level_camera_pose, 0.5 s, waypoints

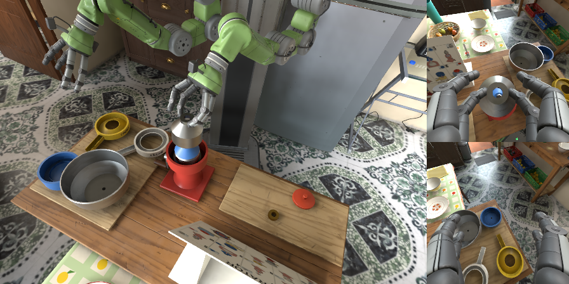R -428 447 623, -53 71 -47, -66 0 75, 126, tips 18 -74 147, 18 74 147, -18 74 147, -18 -74 147. L -53 469 489, -49 70 -52, -72 0 69, 64, tips 18 40 147, 18 -40 147, -18 -26 149, -18 26 149. Base. Camera 807, 4 76 65, 100 -5 0
R393612406447571453434500575126t500500500i500500500m500500500r500500500 L487617372451570448428500569064t500500500i500500500m500500500r500500500 B500500500

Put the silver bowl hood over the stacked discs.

L486628373451572451429500571064m500510498r500490498
